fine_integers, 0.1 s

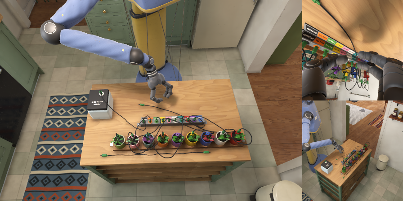R 671 -375 983, 57 6 -82, -14 99 -2, 24, tips 0 -24 159, 15 22 160, -15 23 160. Base. Camera 1198 -736 2071, -45 23 -87, 52 85 -4
67108,-37467,98340,-1908,25177,288,2363,0,-2363,15863,1517,2243,15996,-1517,2256,16022,0,0,0

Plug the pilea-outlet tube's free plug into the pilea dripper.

65947,-39225,98304,2263,25874,1478,2380,0,-2364,15826,1517,2277,16025,-1517,2270,16053,2,2,1
